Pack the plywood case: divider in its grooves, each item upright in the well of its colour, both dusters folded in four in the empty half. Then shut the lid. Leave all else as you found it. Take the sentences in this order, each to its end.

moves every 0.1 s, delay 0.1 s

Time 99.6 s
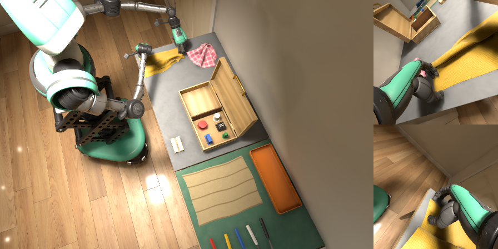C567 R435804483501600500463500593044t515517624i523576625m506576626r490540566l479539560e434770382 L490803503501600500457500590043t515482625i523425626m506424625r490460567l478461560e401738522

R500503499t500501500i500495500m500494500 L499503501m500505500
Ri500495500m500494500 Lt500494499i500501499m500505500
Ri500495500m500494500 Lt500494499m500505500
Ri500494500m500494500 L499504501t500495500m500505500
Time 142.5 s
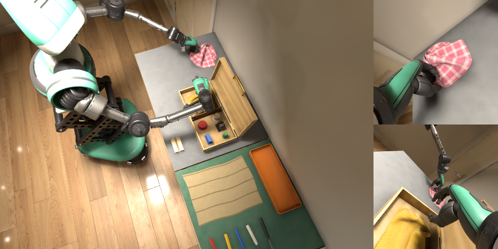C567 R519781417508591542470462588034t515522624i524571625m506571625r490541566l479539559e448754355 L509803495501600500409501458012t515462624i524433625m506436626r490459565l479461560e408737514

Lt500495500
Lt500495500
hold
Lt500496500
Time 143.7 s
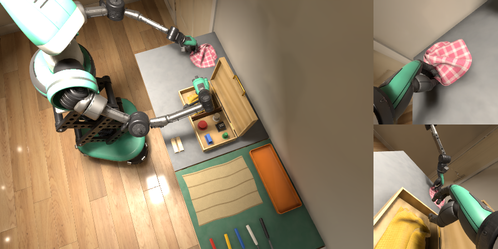C567 R519781417508591542470462588034t515522624i524571625m506571625r490541566l479539559e448754355 L509803495501600500409501458000t517447622i524436625m505445623r490459560l479460554e408737514

R500500501500501501500 L500500499r500499497l500500498
R497498505500505506500t500504500i500497500m500498500r500500499 L500489499l500499498
R493495510501509510500t500501500i500499500m500499500r500499500 L499474500
R491493512502512512500t500504500i500498500m500498500 L498462501500501500500r499499499
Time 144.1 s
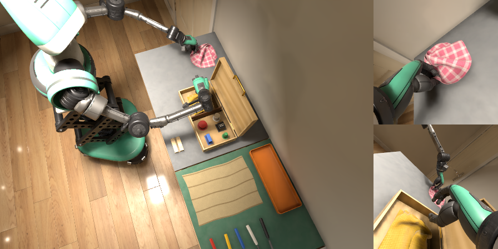C567 R518781419505591542477461589031t515524624i524570625m506570625r490541565l479539559e447754355 L509800495500600500409500458000t517447622i525436625m505445623r491459557l479459552e408737515

R490494512502513513500t500499500i500501500m500501500r500500501 L496456500l500499499
R490494511502513514500 L494454499500502500500r499499499e497480512
R491494511502512514500 L492455499500503500500r500499499e496479513
R491495512502512514500 L489457498500503501500
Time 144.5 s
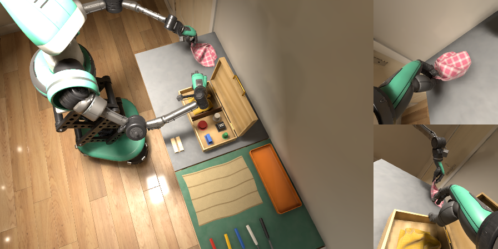C567 R513778424495589544503456590032t515524624i524570625m506570625r490540566l479539559e443759353 L507781495501600500408501460000t517447622i525436625m505445623r490458556l478458551e406730520

R491495512502513513500 L487457498500504501500
R491494512502513513500 L485457498500505500500
R490494511502513514500 L483457498500505500500
R490495511502513514500 L483457498500505500500e491482511
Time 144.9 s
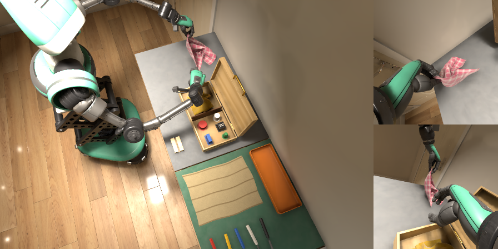C567 R509776430486586549529456585032t515523624i524570625m506571625r490540566l479539559e440763351 L501762494501600500406501466000t517447622i525436625m505445623r490457556l478458551e403723525

R491495512502513513500 L483459497500506501500e492481509
R491495512501513513500 L483459497500506501500
R490495511502512514500 L483458498499505501500
R490494511502512514500 L483458498499505500500
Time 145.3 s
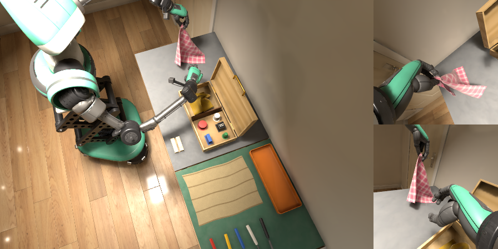C567 R505773435479581555553462576032t515523624i524570625m506571625r490540566l479539559e436765349 L494744493501600500404501474000t517447622i525436625m505445623r490457556l478458551e399715530

R491494512502513513500 L484459498500506500500
R491495512502513513500e495502494 L484461498500505500500
R490495512502513514500e495502495 L486465498500504501500
R490495511502513514500 L492479498500503501500
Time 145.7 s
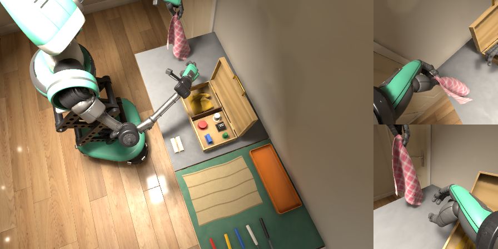C567 R501771441475574562573473563032t515523624i524570625m506571625r490540566l479539559e433767347 L486726492501600500402501481000t516447622i525436625m505445623r490457556l478458551e396709532

R490495512502513514500
R490495512502513514500 L500500500
R490494512501513514500
R490495511501512513500
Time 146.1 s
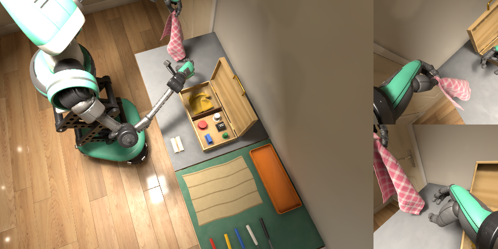C567 R496768446473567569588488546032t515523624i524570625m506571625r490540566l479539559e431769347 L485723492500600500401500483000t516447622i525436625m505445623r490457556l478458551e396707532

R491495510502511512500
R495497506501507507500
hold
hold
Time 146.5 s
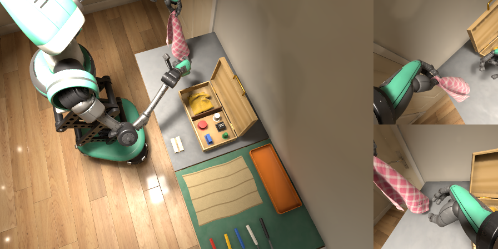C567 R493766450474562574594499534032t515523624i524570625m506571625r490540566l479539559e430771349 L485723492500600500401500483000t516447622i525436625m505445623r490457556l478458551e396707532

hold
hold
hold
hold
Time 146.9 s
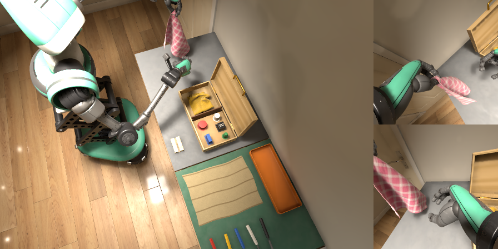C567 R493766450474562574594499534032t515523624i524570625m506571625r490540566l479539559e430771349 L485723492500600500401500483000t516447622i525436625m505445623r490457556l478458551e396707532

hold
hold
hold
hold
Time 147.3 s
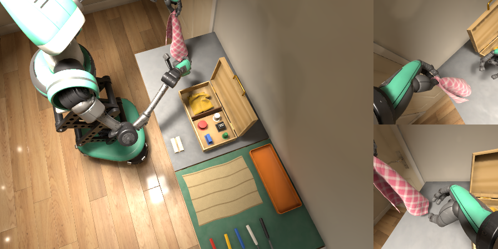C567 R493766450474562574594499534032t515523624i524570625m506571625r490540566l479539559e430770349 L485723492500600500401500483000t516447622i525436625m505445623r490457556l478458551e396707532

hold
hold
hold
hold
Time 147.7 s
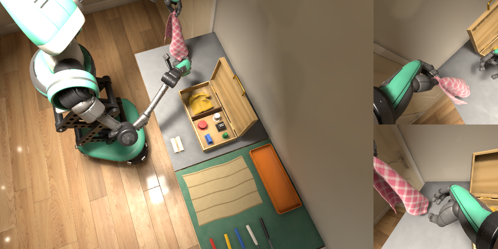C567 R493766450474562574594499534032t515523624i524570625m506571625r490540566l479539559e430770349 L485723492500600500401500483000t516447622i525436625m505445623r490457556l478458551e396707532

hold
hold
hold
hold
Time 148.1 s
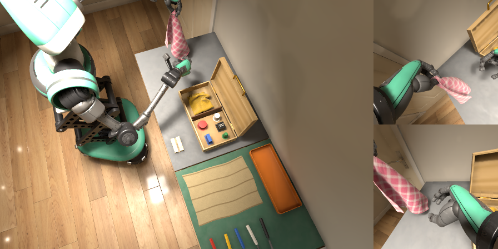C567 R493766450474562574594499534032t515523624i524570625m506571625r490540566l479539559e430770349 L485723492500600500401500483000t516447622i525436625m505445623r490457556l478458551e396707532

hold
hold
hold
hold
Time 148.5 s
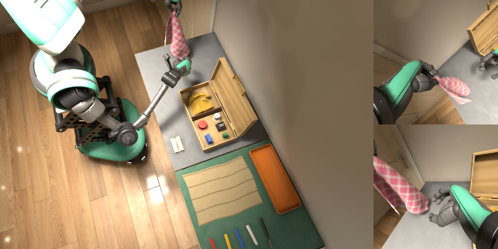C567 R493766450474562574594499534032t515523624i524570625m506571625r490540566l479539559e430770349 L485723492500600500401500483000t516447622i525436625m505445623r490457556l478458551e396707532

hold
hold
hold
hold
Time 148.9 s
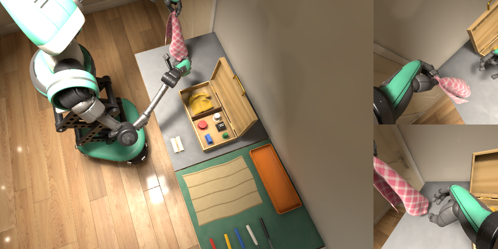C567 R493766450474562574594499534032t515523624i524570625m506571625r490540566l479539559e430770349 L485723492500600500401500483000t516447622i525436625m505445623r490457556l478458551e396707532

hold
hold
hold
hold
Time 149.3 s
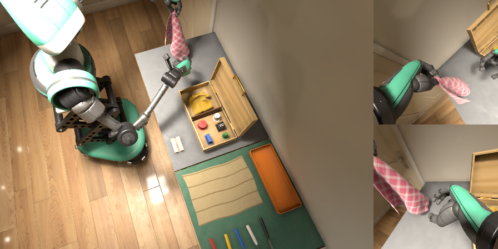C567 R493766450474562574594499534032t515523624i524570625m506571625r490540566l479539559e430770349 L485723492500600500401500483000t516447622i525436625m505445623r490457556l478458551e396707532

hold
hold
hold
hold
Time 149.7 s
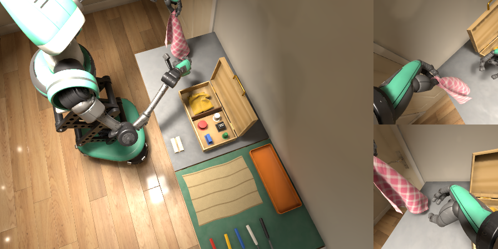C567 R493766450474562574594499534032t515523624i524570625m506571625r490540566l479539559e430770349 L485723492500600500401500483000t516447622i525436625m505445623r490457556l478458551e396707532

hold
hold
hold
hold
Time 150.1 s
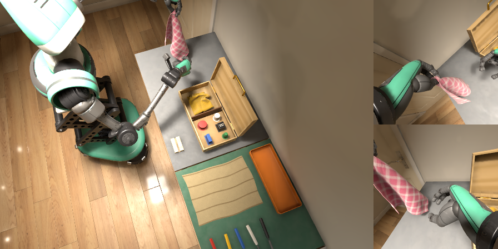C567 R493766450474562574594499534032t515523624i524570625m506571625r490540566l479539559e430770349 L485723492500600500401500483000t516447622i525436625m505445623r490457556l478458551e396707532

hold
hold
hold
hold
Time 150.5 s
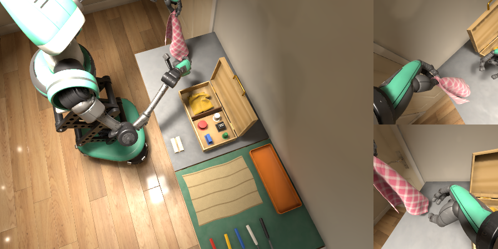C567 R493766450474562574594499534032t515523624i524570625m506571625r490540566l479539559e430770349 L485723492500600500401500483000t516447622i525436625m505445623r490457556l478458551e396707532

hold
hold
hold
hold
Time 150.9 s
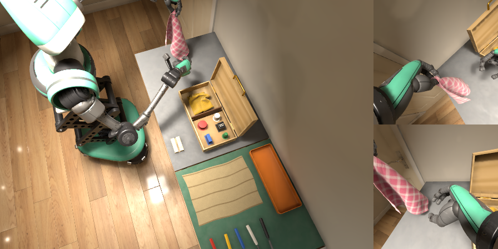C567 R493766450474562574594499534032t515523624i524570625m506571625r490540566l479539559e430770349 L485723492500600500401500483000t516447622i525436625m505445623r490457556l478458551e396707532

hold
hold
hold
R491501509504503501500i500499500
R482502518507507502500t500504500i500497500m500498500r500500499
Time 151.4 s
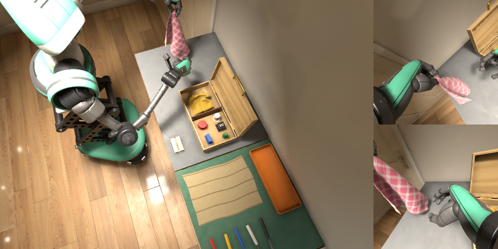C567 R493766451474561575594499533032t515523624i524570625m506571625r490540566l479539559e430770349 L485723492500600500401500483000t516447622i525436625m505445623r490457556l478458551e396707532

R477503522508508502500t500501500i500499500m500499500r501500500
R477503523509509502500t500503500i500498500m500498500
R477503524509509503500t500499500i500501500m501500500
R477503524509509503500r499500500
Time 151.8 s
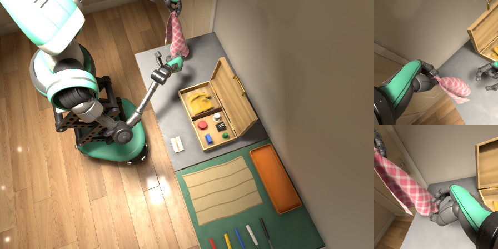C567 R483768461482550584598499522028t515526624i524568625m506569625r491540566l479539559e421778354 L485723492500600500401500483000t516447622i525436625m505445623r490457556l478458551e396707532

R477503523509509502500r499500500
R479502523508508501500e470513521
R485501522505505501500e487506514
R491501520503503501500e501500509
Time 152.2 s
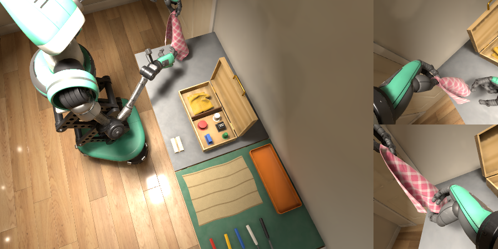C567 R474768472491539592600500510030t515525624i524569625m507569625r490540566l479539559e408785363 L485723492500600500401500483000t516447622i525436625m505445623r490457556l478458551e396707532

R496501518e509498505
R498501516500500500500e513496504
R498500515e513496505
R498500514e508498507
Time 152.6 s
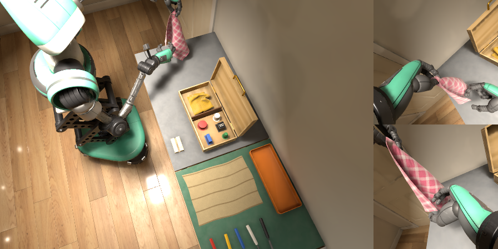C567 R473769479492538592600500508030t515525624i524569625m507569625r490540566l479539559e410784366 L485723492500600500401500483000t516447622i525436625m505445623r490457556l478458551e396707532

R499500509
hold
hold
Rt500502500i500497500m499498500
Rt500504500i500495500m499495500
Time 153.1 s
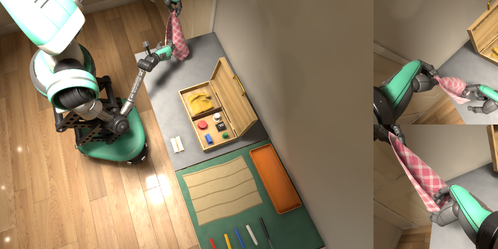C567 R472769483492538592600500508030t515525624i524569625m507569625r490540566l479539559e412784369 L485723492500600500401500483000t516447622i525436625m505445623r490457556l478458551e396707532

Ri500495500
Rt500503500i500494500m500496500
Rt500503500i500494500m500496500
Rt500503500i500494500m500496500
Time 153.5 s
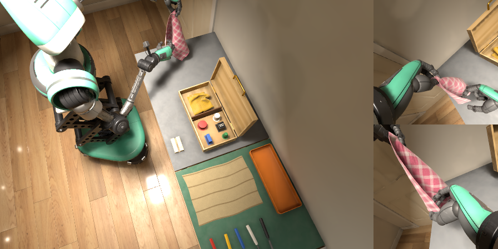C567 R472769482492538592600500508021t515528624i524564626m506565625r490540566l479539559e412784369 L485723492500600500401500483000t516447622i525436625m505445623r490457556l478458551e396707532

Rt500503500i500494500m500495500
Rt500503500i500494500m500495500
Rt500503500i500494499m500495500
Rt500504500i500494499m500495500
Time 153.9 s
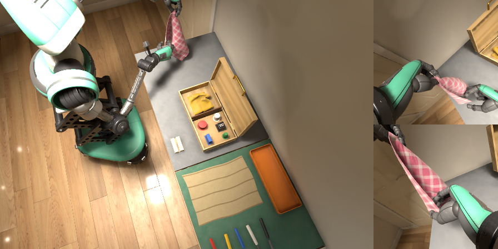C567 R472769482492538592600500508011t515532624i524556626m506559625r490540566l479539559e412784368 L485723492500600500401500483000t516447622i525436625m505445623r490457556l478458551e396707532

Rt500504500i500495500m500495500
Rt499504500i500496500m500495500
Rt499504500i499496499m500495500
Rt500504500m500495500
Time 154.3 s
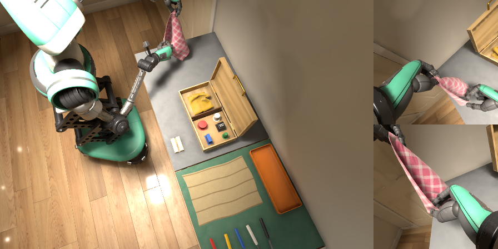C567 R472769482492538592600500508000t515536624i524550626m506553625r490540566l479539559e412784368 L485723492500600500401500483000t516447622i525436625m505445623r490457556l478458551e396707532

Rt500505500m500495500
Rt500506499
Rt500504499i500499500m500498499
Rt502517494i498493497m499491495r500500499l500500499
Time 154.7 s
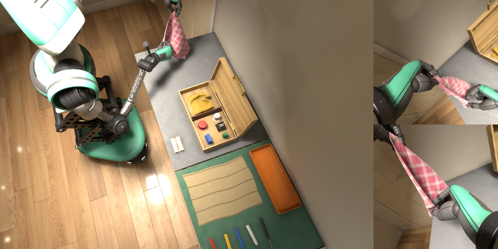C567 R472769482492538592600500508000t515537625i524549625m506550627r490540566l479539559e412784368 L485723492500600500401500483000t516447622i525436625m505445623r490457556l478458551e396707532

Rt503529487i495487494m498485491r500500497l501500497
Rt505537481i494483492m498481488
Ri496482491r500500497l501501497
Rr500500497
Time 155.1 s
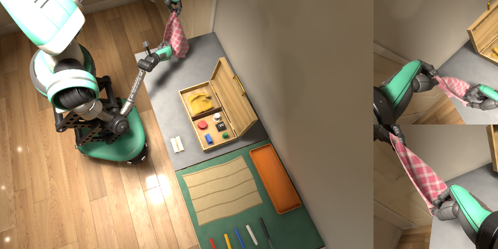C567 R472769482492538592600500508000t514539625i520549625m507549626r490540564l479539557e412784368 L485723492500600500401500483000t516447622i525436625m505445623r490457556l478458551e396707532

Rl500500498
Rr500500497l500500498
Ri495483492l500500498
Rr500501497l500501498
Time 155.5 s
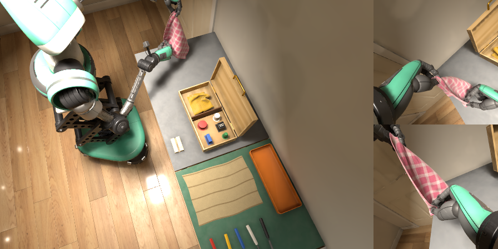C567 R472769482492538592600500508000t515540624i523548625m506548626r490540561l479540554e412784369 L485723492500600500401500483000t516447622i525436625m505445623r490457556l478458551e396707532

Rl500501498
Rr500501498
Rr500501498l500501499
Rl500501499
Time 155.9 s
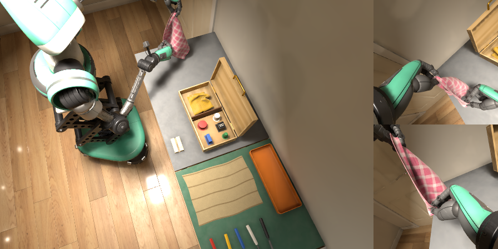C567 R472769482492538592600500508000t515540624i524547625m506548626r490541558l478541552e412784369 L485723492500600500401500483000t516447622i525436625m505445623r490457556l478458551e396707532

Rr500501499
Rr500502499
hold
hold
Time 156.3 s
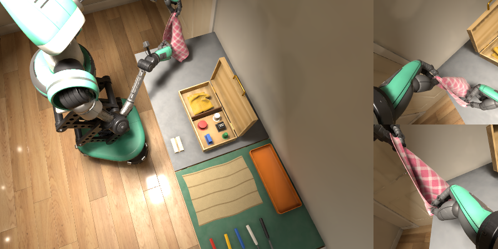C567 R472769482492538592600500508000t515540624i524547625m506548626r490542556l478542551e412784369 L485723492500600500401500483000t516447622i525436625m505445623r490457556l478458551e396707532

hold
hold
hold
hold
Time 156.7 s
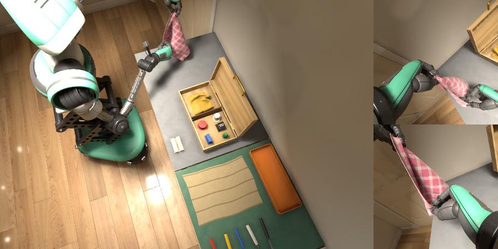C567 R472769482492538592600500508000t515540624i524547625m506548626r490543556l478542551e412784369 L485723492500600500401500483000t516447622i525436625m505445623r490457556l478458551e396707532

hold
hold
hold
hold
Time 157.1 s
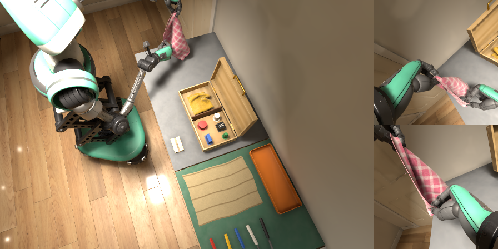C567 R472769482492538592600500508000t515540624i524547625m506548626r490543556l478542551e412784369 L485723492500600500401500483000t516447622i525436625m505445623r490457556l478458551e396707532

hold
hold
hold
hold
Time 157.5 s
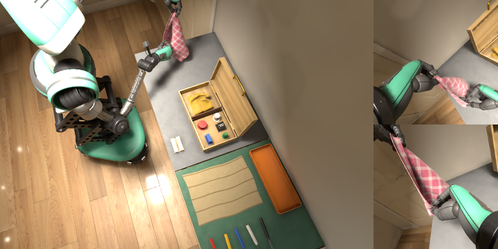C567 R472769482492538592600500508000t515540624i524547625m506548626r490543556l478542551e412784369 L485723492500600500401500483000t516447622i525436625m505445623r490457556l478458551e396707532

hold
hold
hold
hold
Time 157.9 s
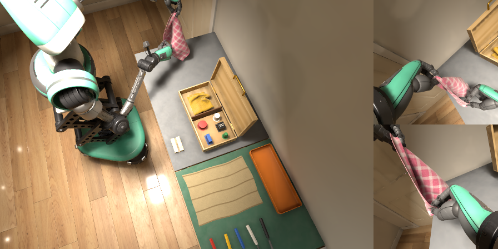C567 R472769482492538592600500508000t515540624i524547625m506548626r490543556l478542551e412784369 L485723492500600500401500483000t516447622i525436625m505445623r490457556l478458551e396707532

hold
hold
hold
hold
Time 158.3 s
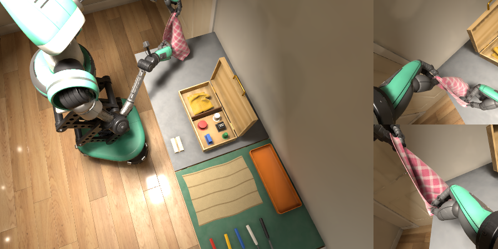C567 R472769482492538592600500508000t515540624i524547625m506548626r490543556l478542551e412784369 L485723492500600500401500483000t516447622i525436625m505445623r490457556l478458551e396707532

hold
hold
hold
hold
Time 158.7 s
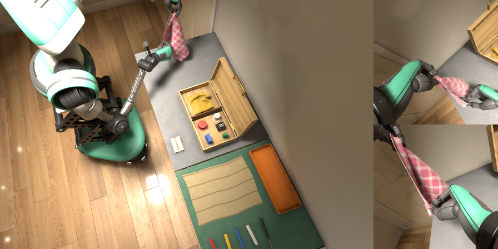C567 R472769482492538592600500508000t515540624i524547625m506548626r490543556l478542551e412784369 L485723492500600500401500483000t516447622i525436625m505445623r490457556l478458551e396707532

hold
hold
hold
hold
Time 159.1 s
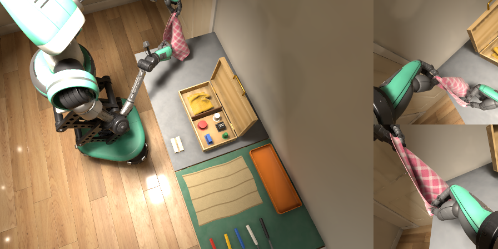C567 R472769482492538592600500508000t515540624i524547625m506548626r490543556l478542551e412784369 L485723492500600500401500483000t516447622i525436625m505445623r490457556l478458551e396707532

hold
hold
hold
hold
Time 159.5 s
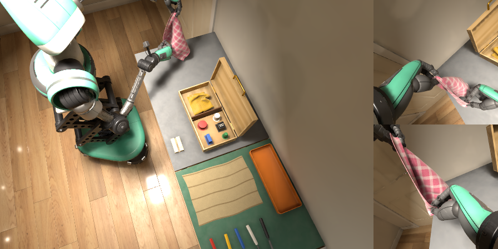C567 R472769482492538592600500508000t515540624i524547625m506548626r490543556l478542551e412784369 L485723492500600500401500483000t516447622i525436625m505445623r490457556l478458551e396707532

hold
hold
R498494489494498498500 L495499500499500499500
R496489477487496496500 L489498500498500499500
